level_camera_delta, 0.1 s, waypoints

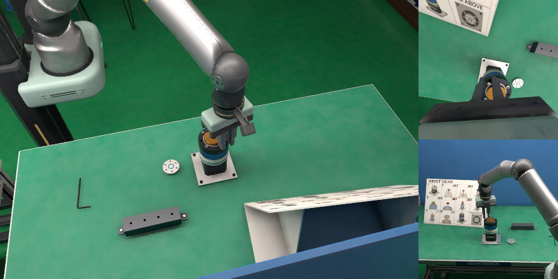R 32 681 516, 0 100 0, -86 0 -51, 15. Camera 827, -1 79 61, 100 2 0

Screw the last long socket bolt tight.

R502500502500445500497
